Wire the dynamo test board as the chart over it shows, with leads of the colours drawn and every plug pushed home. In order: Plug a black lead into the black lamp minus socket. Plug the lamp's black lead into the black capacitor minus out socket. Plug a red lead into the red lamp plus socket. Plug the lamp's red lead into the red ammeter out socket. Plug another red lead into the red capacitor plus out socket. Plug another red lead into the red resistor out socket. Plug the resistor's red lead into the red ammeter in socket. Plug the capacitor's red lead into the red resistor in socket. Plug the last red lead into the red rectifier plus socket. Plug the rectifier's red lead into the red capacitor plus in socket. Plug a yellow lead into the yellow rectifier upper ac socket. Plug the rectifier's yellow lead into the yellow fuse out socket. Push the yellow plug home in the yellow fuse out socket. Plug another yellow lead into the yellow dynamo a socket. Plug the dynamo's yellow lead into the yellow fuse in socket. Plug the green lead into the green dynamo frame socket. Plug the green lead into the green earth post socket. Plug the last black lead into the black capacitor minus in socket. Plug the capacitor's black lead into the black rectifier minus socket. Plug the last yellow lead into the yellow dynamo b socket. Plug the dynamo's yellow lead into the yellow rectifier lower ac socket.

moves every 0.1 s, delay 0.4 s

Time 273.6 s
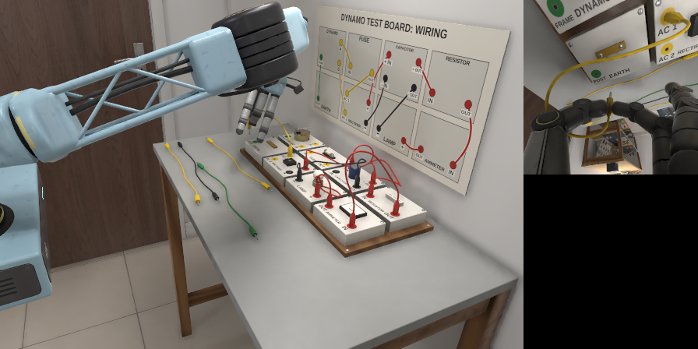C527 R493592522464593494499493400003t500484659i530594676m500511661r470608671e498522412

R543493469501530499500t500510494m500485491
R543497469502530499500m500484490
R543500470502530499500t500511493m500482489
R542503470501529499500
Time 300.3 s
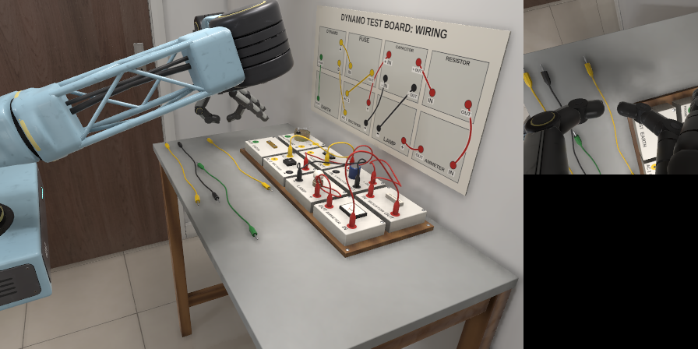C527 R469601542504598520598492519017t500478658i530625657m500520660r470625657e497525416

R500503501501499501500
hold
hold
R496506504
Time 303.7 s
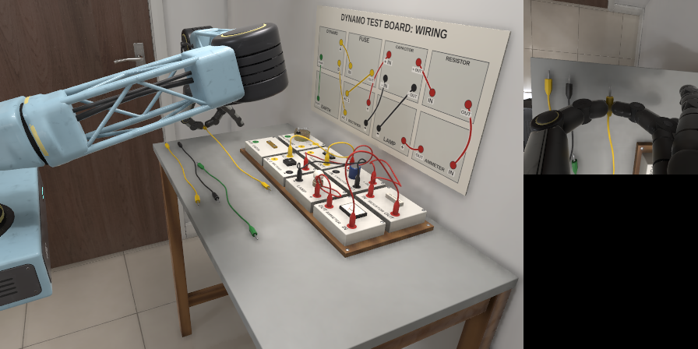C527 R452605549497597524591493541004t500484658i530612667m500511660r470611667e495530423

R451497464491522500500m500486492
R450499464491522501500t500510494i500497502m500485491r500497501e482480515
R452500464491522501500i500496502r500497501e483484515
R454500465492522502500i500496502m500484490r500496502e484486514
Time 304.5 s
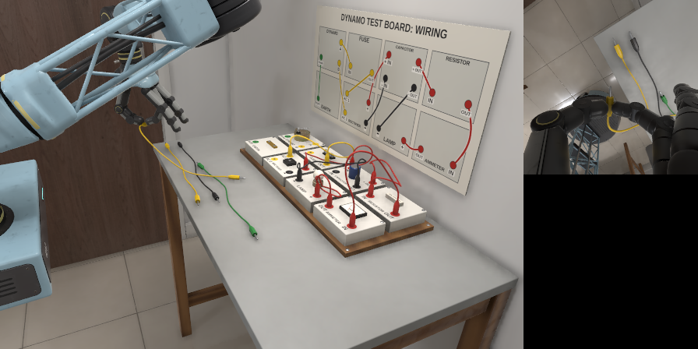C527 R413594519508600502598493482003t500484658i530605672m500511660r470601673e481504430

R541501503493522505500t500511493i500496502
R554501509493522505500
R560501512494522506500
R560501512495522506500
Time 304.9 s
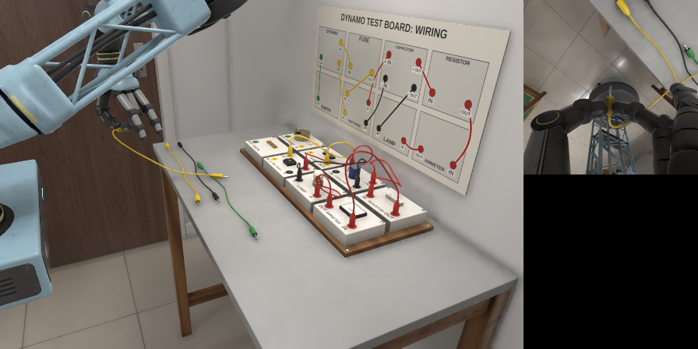C527 R404594508503599490589493454003t500484659i530600674m500511661r470597675e478500431

R561501511496523506500t500510494i500498500m500485491r500499500
R561501511496523505500t500511493m500483489e515517485
R561501511496522506500
R560502511497522506500
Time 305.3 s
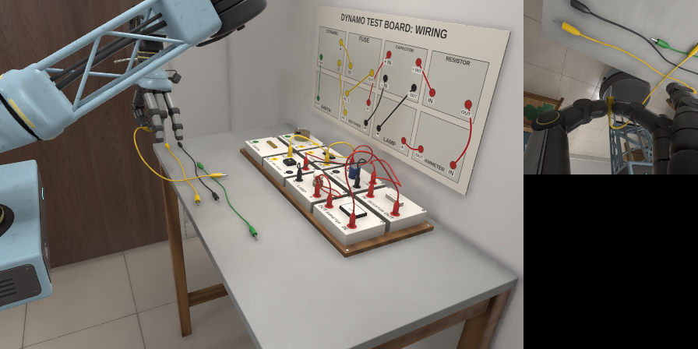C527 R421594511493598482572493431003t500484659i530596676m500511661r470595676e485505423

R560501510498522506500
R559501510499521506500
R552505509499519506500
R542510507499516505500
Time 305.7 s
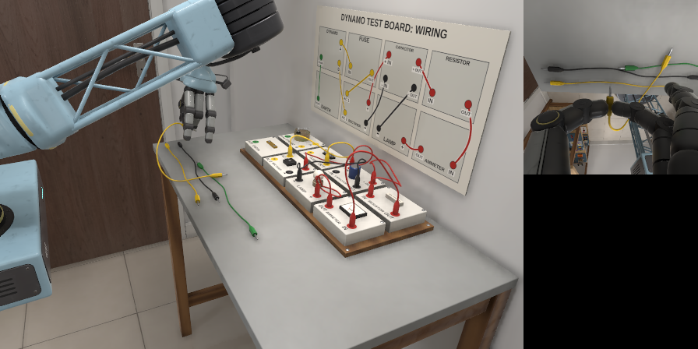C527 R451594517474595481542493409003t500484659i530594676m500511661r470594676e492512417

R526522505500510503500
R512532503501505501500
R503533501
R500526500500500499500
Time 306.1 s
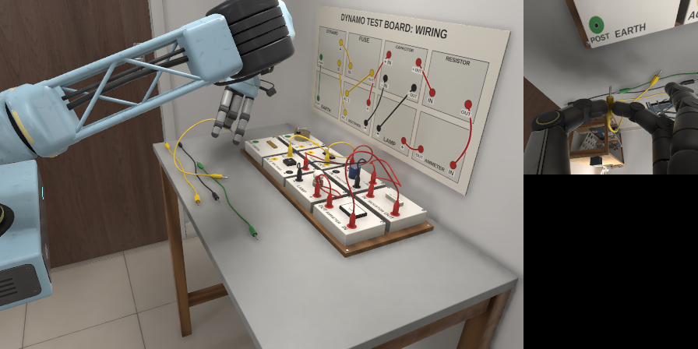C527 R476595521460591489512493401003t500484659i530594676m500511661r470594676e496520413

R499515500
Rt500508495i500500501m500488493
Rt500505496m500492495r500499501
hold
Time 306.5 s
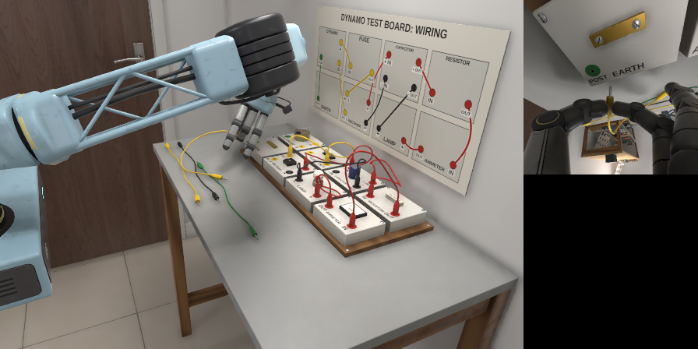C527 R483607523456589493502493400003t500484659i530594676m500511661r470594676e499528413

R500499500r500500501
R504496500r500500499
R507492500
R508491500500500498500
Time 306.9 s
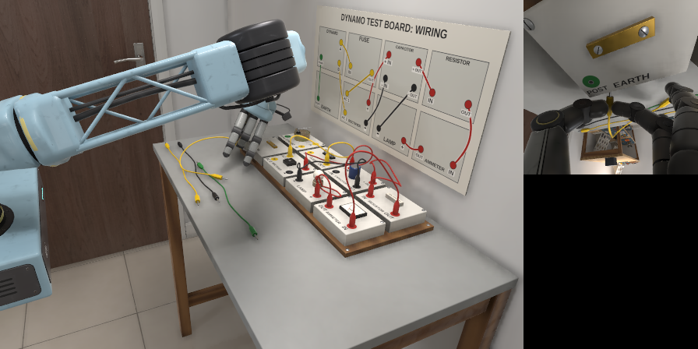C527 R483611523456590493502493400003t500484659i530595676m500511661r470594676e499530414

R507491500500499497500
R508491500500499497500
R510492500500500497500
R510494500500500496500
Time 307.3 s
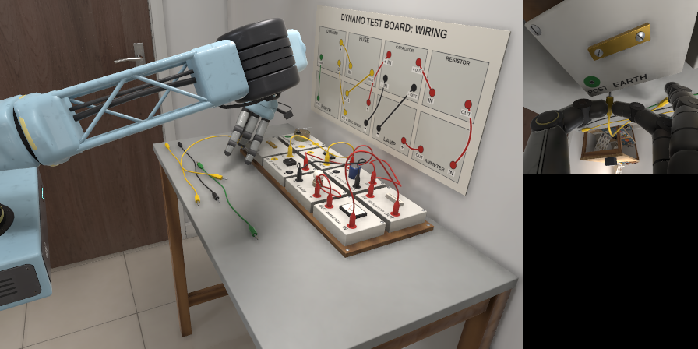C527 R485609523456590493502493400003t500484658i530594677m500511660r470593677e499529414

R509496500500500496500
R507498500
R505498500500500498500
R503497500
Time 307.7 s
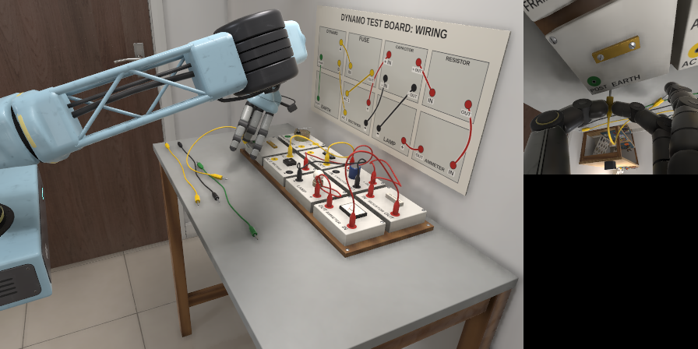C527 R488606523460591493503493400003t500484658i530594677m500511660r470594676e498526414

R501494500
R500485500
R500476500
R503471499500503500500
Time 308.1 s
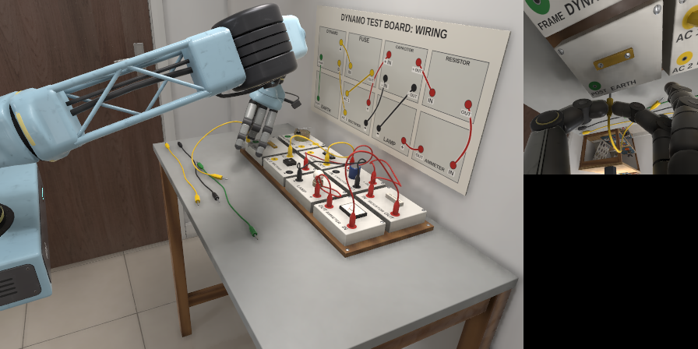C527 R491604523464593493502493400003t500484658i530594677m500511660r470594676e497524414

R508472499500508500500
R515480499501516500500
R522489499501523500500
R527495498501529500500t500506497i500501499m500490495r500501500
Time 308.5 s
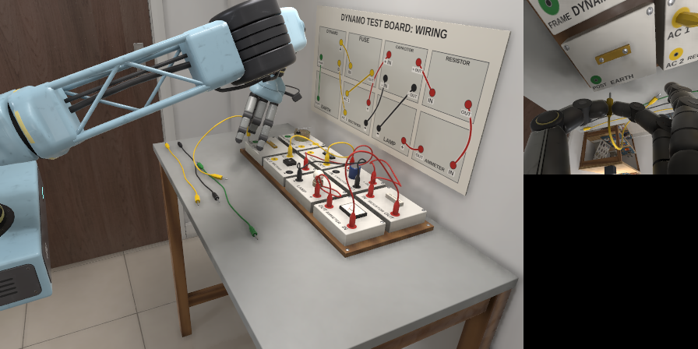C527 R492598523465593493502493400003t500484658i530594677m500511660r470594676e496521414

R530497498502532500500t500507496m500489494
R530496498502533499500t500508495m500487492
R530495498501533499500t500509494m500486491
R530496498501532499500t500510494m500484490
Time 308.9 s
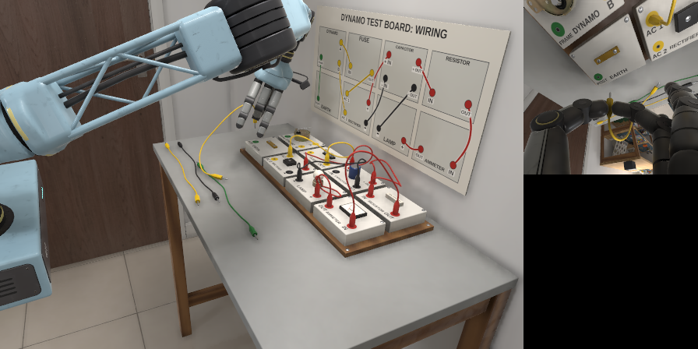C527 R498589523464593501480494402003t500484658i530594677m500511660r470594676e496516409

R530496499502532499500t500511494m500483490
R529496499501533499500
R529496499501533498500
R529497500501533498500
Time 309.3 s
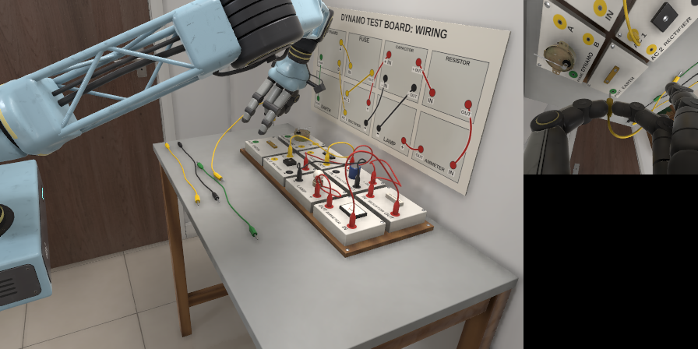C527 R511588523470593519436495424003t500484658i530595676m500511661r470595676e497511399

R529498499501532498500
R527502500500530498500
R524507500500527499500
R517517500500519499500
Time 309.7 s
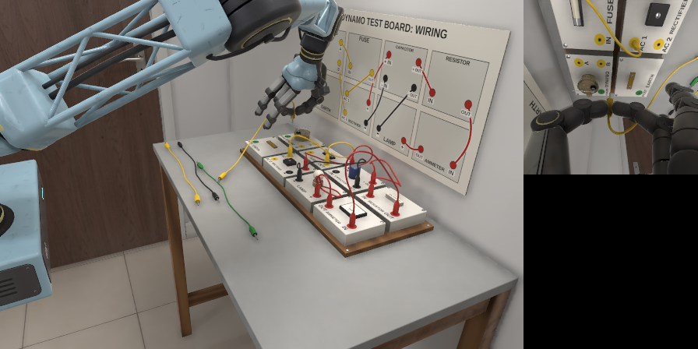C527 R524586523484593532407497463003t500484658i530595676m500511661r470595676e495503393

R511527499500511499500
R504529500500505499500
R501525501
R500514500t500509495i500499500m500485491r500499501
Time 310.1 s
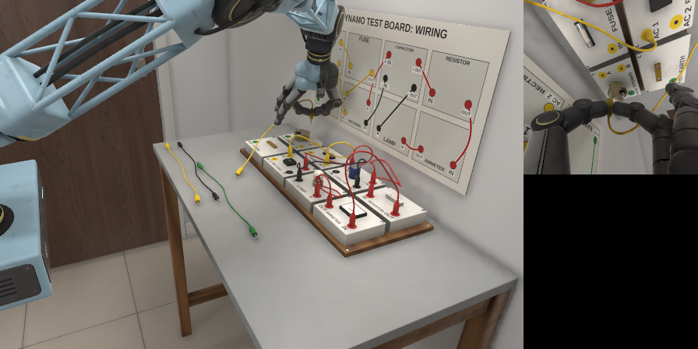C527 R537587523501593536400498508003t500484658i530595676m500511661r470595676e491495395

R499505499t500506497i500498501m500490494
R499500499t500505497i500499501m500491495
hold
hold
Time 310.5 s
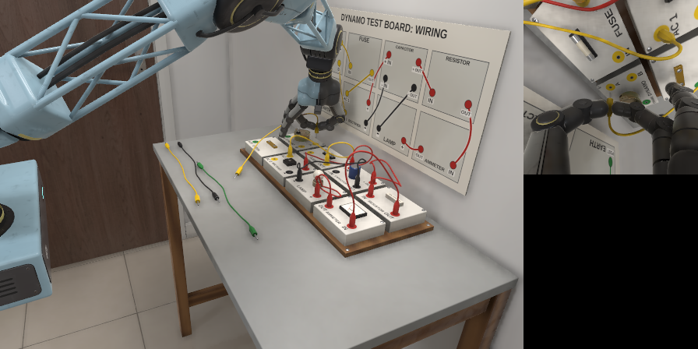C527 R540597523506593536402499519003t500484658i530595676m500511661r470595676e491498397

R500504501504500498500t500506496i500501499m500490494r500501499
R500508502507500496500t500508495m500487492
R500508502506500497500t500510494m500484490
R500506503m500485491
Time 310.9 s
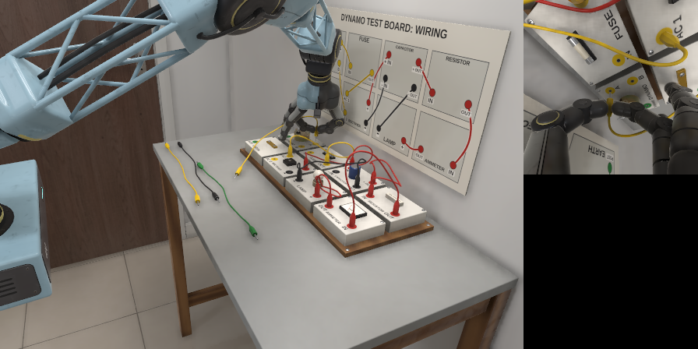C527 R540600523506593536402499518003t500484659i530594677m500511661r470594677e492498397

R500505503t500509495
R500504501r500500501
R500504500t500510494m500484490
R500505500500500501500t500512493m500482489
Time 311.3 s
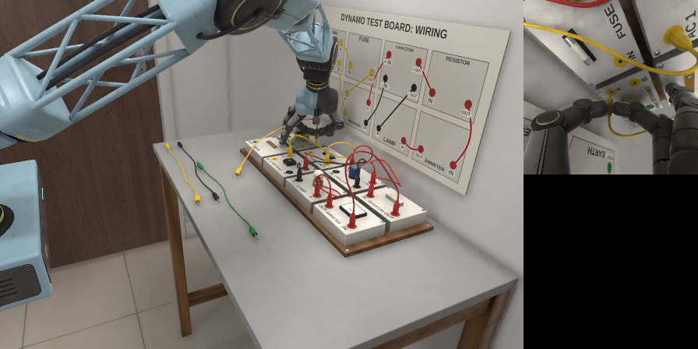C527 R540602524509590542402502519003t500484658i530595676m500511661r470595676e492498395

R500506499501500505500t500514492i500499501m500479487r500499500
R500506499502500509500t500515490m500477484
R500506500502500507500t500517489m500474481
R499505501501500503500t500518488m500471479
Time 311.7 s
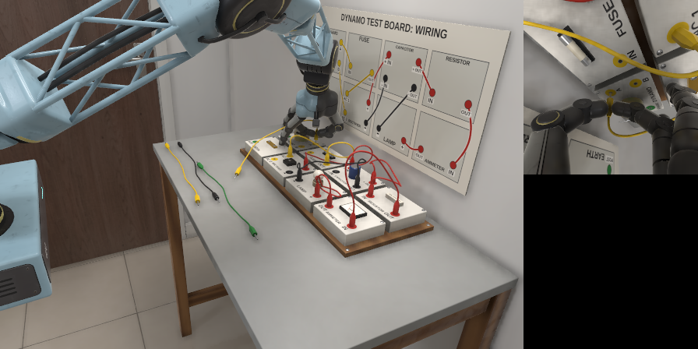C527 R540603524509590543402501518003t500484659i530595676m500511661r470596676e493499395

R499503501500500501500
hold
hold
hold
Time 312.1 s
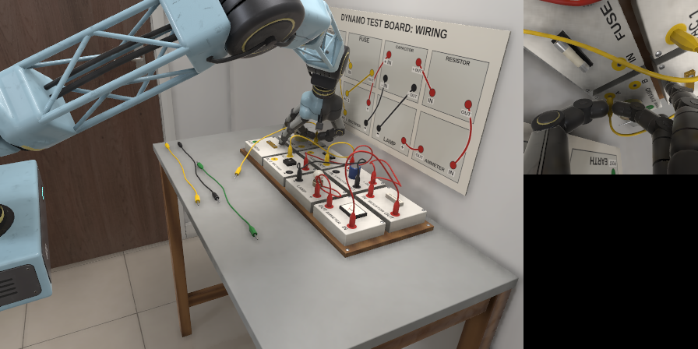C527 R540605524500590544402491519003t500485658i530595676m500512661r470594676e497506393

R499503500t500523484m500464470
R499504500t500524483m500463468
Rm500462468
R499505501
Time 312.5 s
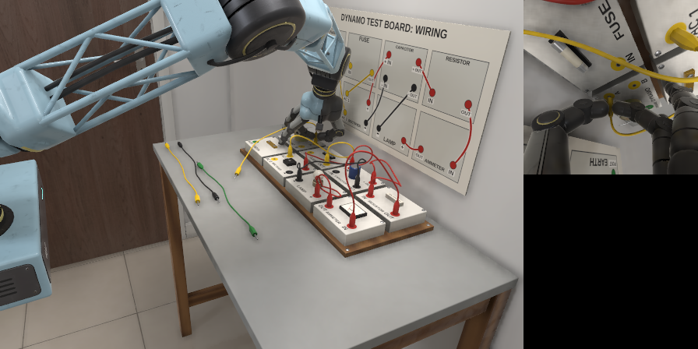C527 R540605524499589545402490519003t500485658i530595676m500512662r470594676e497507392

hold
hold
hold
R500508500
R500512500
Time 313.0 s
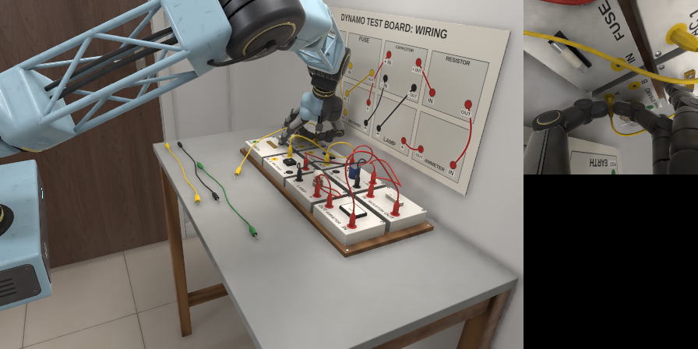C527 R540606524499589545402490519003t500486658i530595676m500512662r470594676e497507392

R500513500
R499515500
R499515500
R499516500
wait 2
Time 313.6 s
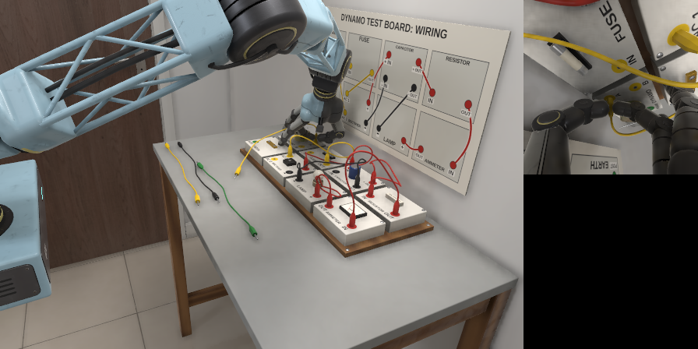C527 R540607524498589545402489519003t500486658i530596676m500512662r470594676e498508392

R499516500
hold
hold
R499514500t500521485i500501499m500464471r500503499
R499512500t500511492i500510495m500479484r500514493
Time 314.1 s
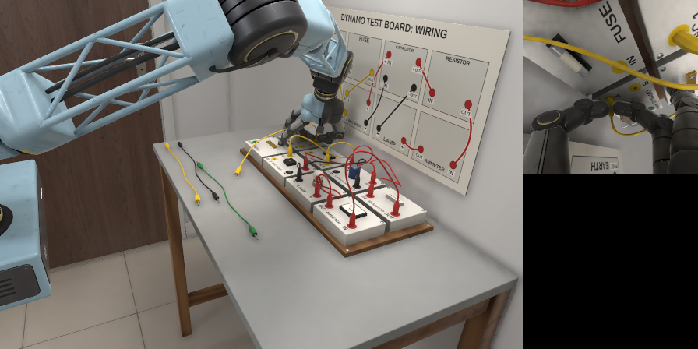C527 R540607524498589546403488519003t500486658i530596675m500513662r470594676e498509392

R499511500t500498499i500524485m500499496r500522488
R499509500t500493500i500517490m500506498r500521487
Rt500492501i500516488m500508499r500515489
R498504500i500515489m500507500
Rt500497501i500516488m500504501r500505496
Ri500517487m500500501r500505496
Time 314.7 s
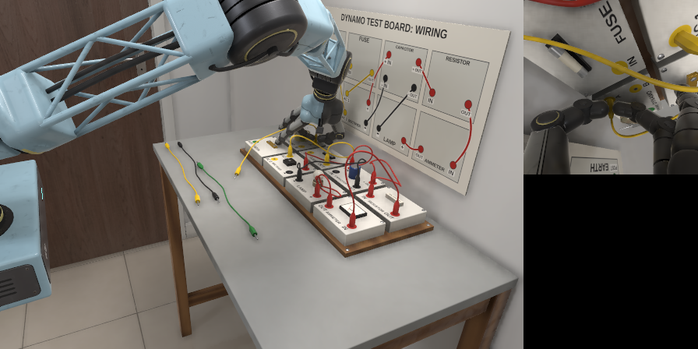C527 R540608524499589545402489519004t500485657i530607670m500513660r470611668e498509392

R495500500t500499500i500519485m500500501r500505496
R494493498i500521483r500505496
R494486494i500523480
R492480487i500526477r500503497
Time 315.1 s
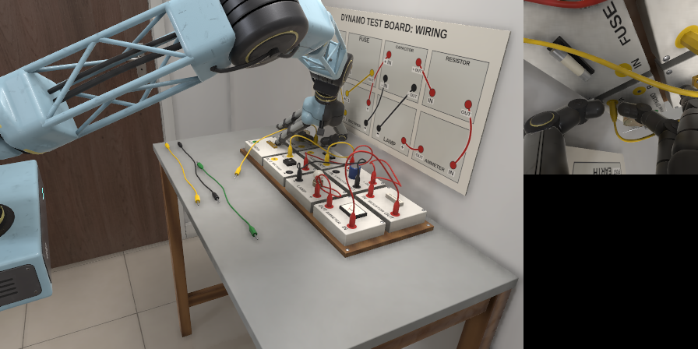C527 R541609524499589545403489520018t500478658i530611668m500520660r470618663e498509393

R496476480i500504496
R497468479i500495505r500501499
R497457482i500494506
R496452488
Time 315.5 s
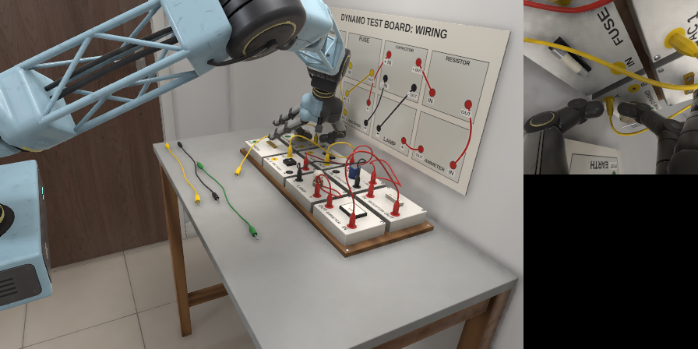C527 R539605523499590544402490519019t500478657i530629653m500520660r470623658e497506392

R494455493499501501500
R485467495495503502500
R472480494491506502500
R457491492486510503500
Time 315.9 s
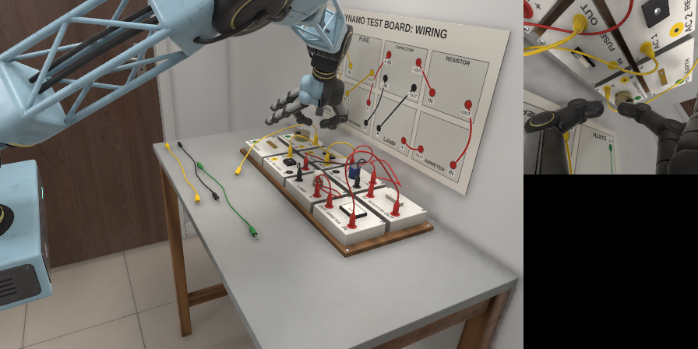C527 R538589514500589545402490519019t500478657i530627655m500520660r470625657e493497382

R446497490483513504500
R441500489481514506500
R440504488481514507500
R444515489483513508500
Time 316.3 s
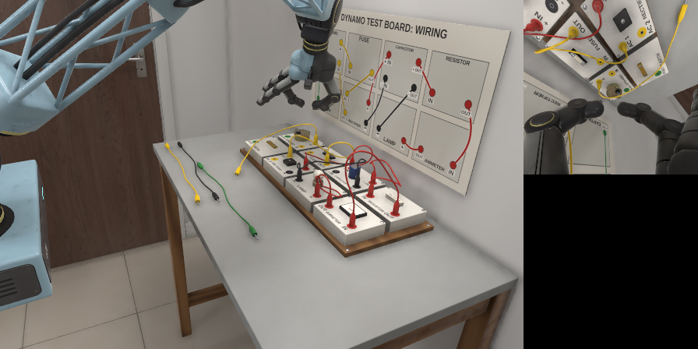C527 R529577511500593536404490526019t500478657i530625657m500520660r470625657e486485382

R450527490485512508500
R460541492487510507500
R468551493490508506500
R480554496494505504500
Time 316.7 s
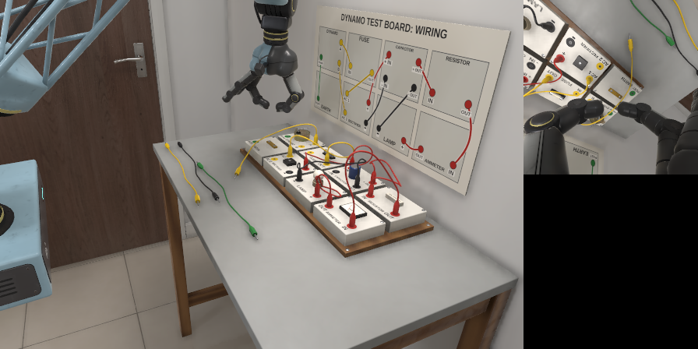C527 R507578506498599515411492545019t500478657i530625657m500520660r470625657e473471392

R491552498497502502500
R496541499
R499528499
R499513499
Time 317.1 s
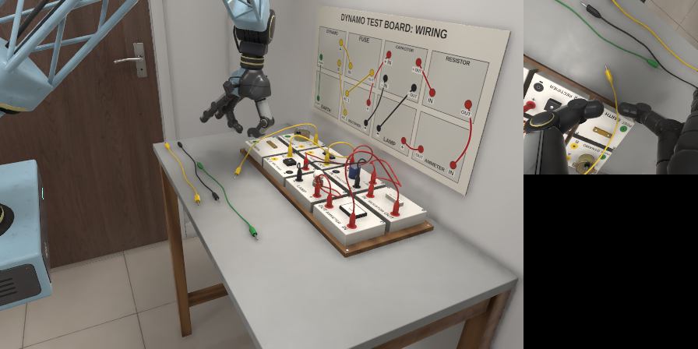C527 R489594502489599497420493560019t500478657i530625657m500520660r470625657e472474403

hold
hold
hold
R499501498500495501500
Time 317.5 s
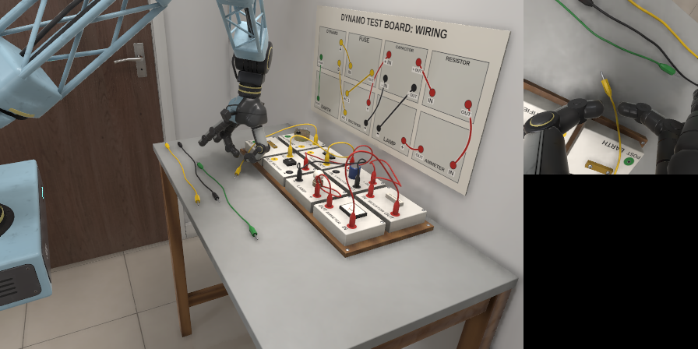C527 R486613501487599494422494562019t500478657i530625657m500520660r470625657e477482409

R498501496500490501500
R498502494499487500500
R496502494499486500500
R495502494499486500500
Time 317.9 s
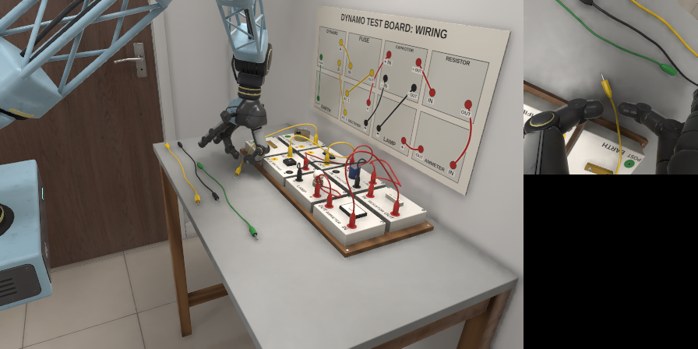C527 R486613501487599494421493561019t500478657i530625657m500520660r470625657e477482409

R497502493499487500500
R497504494500489500500
R498506496500490500500
R499508497
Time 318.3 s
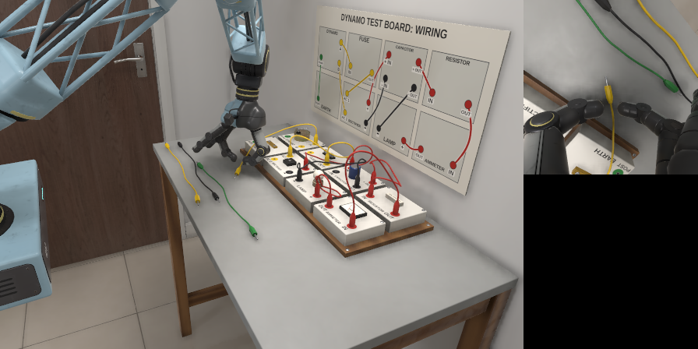C527 R485614499488599492412493547019t500478657i530625657m500520660r470625657e478483408

R499509499499498500500
R500507499
R500503500500500500500
hold
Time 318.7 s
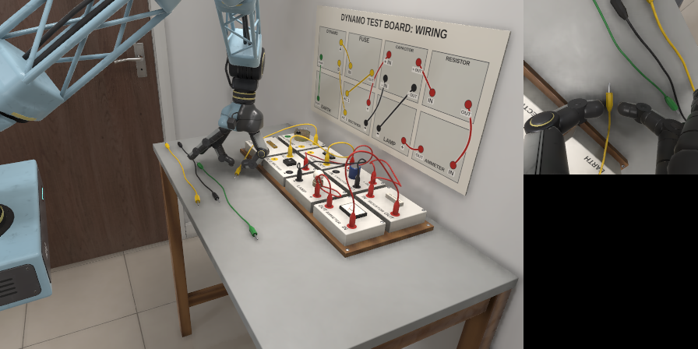C527 R483616496490599489405494529019t500478657i530625657m500520660r470625657e479484408

hold
Rt500503501m500496500
Rt500505501m500495500
R500499500t500505500m500495500
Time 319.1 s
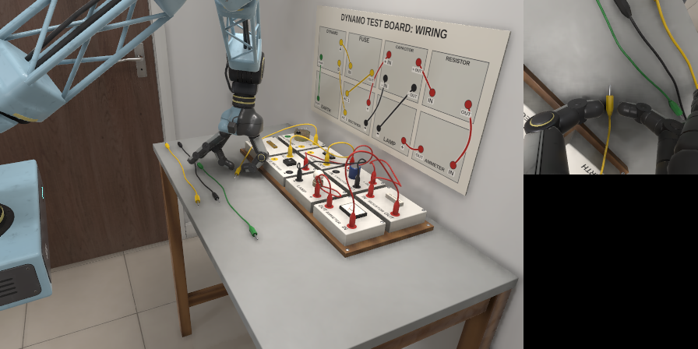C527 R483618496490599488404494529019t500478657i530625657m500520660r470625657e480485409

Rt500504500m500495500
Rt500504500m500495500
Rm500495500
Rt500504500m500495500
Rt500504499m500495499
